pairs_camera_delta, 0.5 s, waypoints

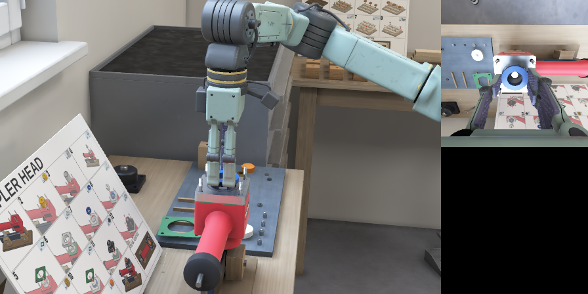R 6 36 1157, -3 94 34, -15 33 -93, 49. Base. Camera 628, 3 -94 -34

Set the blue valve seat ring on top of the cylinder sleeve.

position x=+0 y=+9 z=+4 rotation rx=+0.2 ry=-0.3 rz=-0.3 grip=-9 | base forward=+0 left=+0 turn_left=+0.0
